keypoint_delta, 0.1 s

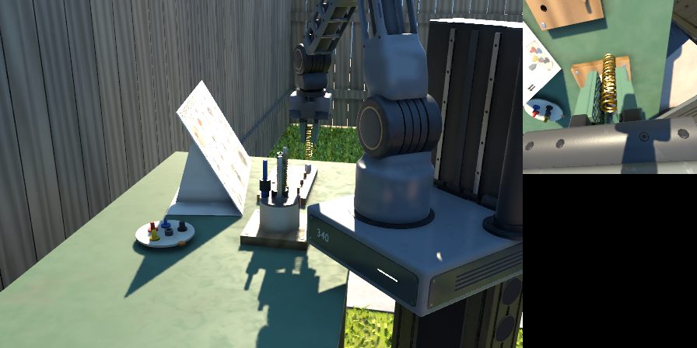R 117 366 1287, 0 100 2, 97 1 -22, 16. Base. Camera 561, 0 34 94, 100 0 0

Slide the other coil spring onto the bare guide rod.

R501475439505500498496499501 B500500500
